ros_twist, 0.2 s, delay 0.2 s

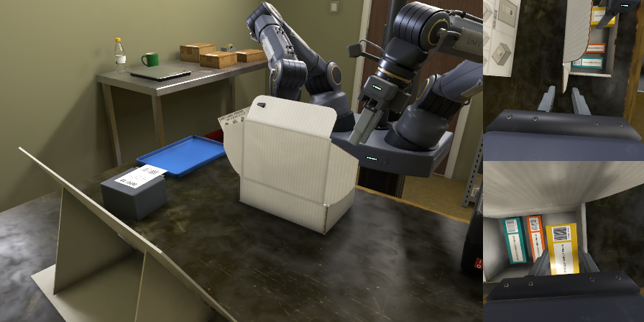R 557 -60 100, 21 0 -98, 3 -100 0, 54. L 631 183 243, 21 -29 -93, -98 -3 -21, 33. Base. Camera 1313 444 515, -70 -58 -42, -63 77 -1

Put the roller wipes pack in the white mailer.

right_twist: {linear: {x: 0.020, y: 0.005, z: -0.128}, angular: {x: 0.00, y: 0.00, z: 0.04}}
right_gripper: {position: 0.049}
left_twist: {linear: {x: 0.005, y: -0.003, z: -0.004}, angular: {x: 0.00, y: 0.00, z: 0.00}}
left_gripper: {position: 0.033}
cmd_vel: {linear: {x: 0.000, y: 0.000}, angular: {z: 0.00}}
